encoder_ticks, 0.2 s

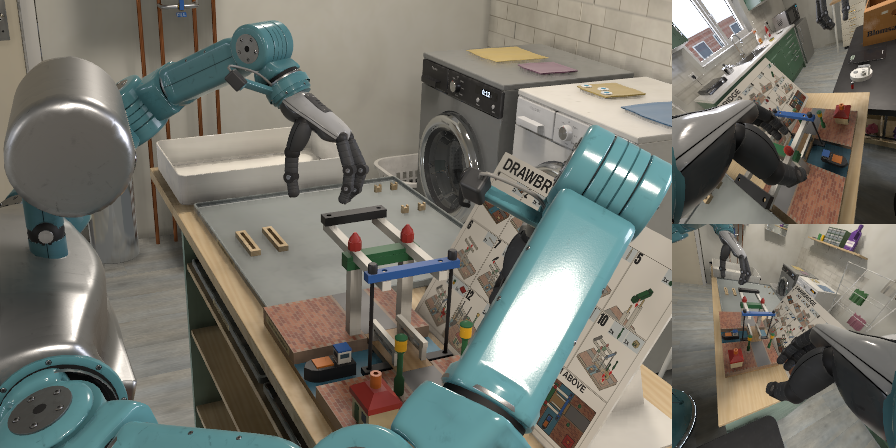R joints 122 55 -66 77 122 -97 -1, 507 -276 292, -27 27 -93, 71 71 0, 32, tips 15 23 124, 21 70 125, 4 70 125. L joints 131 52 -81 101 115 -75 20, 495 157 259, -15 -20 -97, -76 65 -2, 59, tips 15 -10 124, 21 -84 126, 4 -84 125. Torso joints 181. Base. Camera 97 -853 673, 36 85 -39, 92 -38 1
3439,2678,1295,2921,3437,946,2041,32,15,23,124,21,70,125,4,70,125,3535,2644,1127,3196,3362,1193,2273,59,15,-10,124,21,-84,126,4,-84,125,181,0,0,2048

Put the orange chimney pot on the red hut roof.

3440,2677,1295,2920,3437,946,2041,32,15,24,124,21,70,125,4,70,125,3517,2681,1159,3104,3424,1115,2162,59,15,-10,124,21,-84,126,4,-84,125,180,0,0,2048
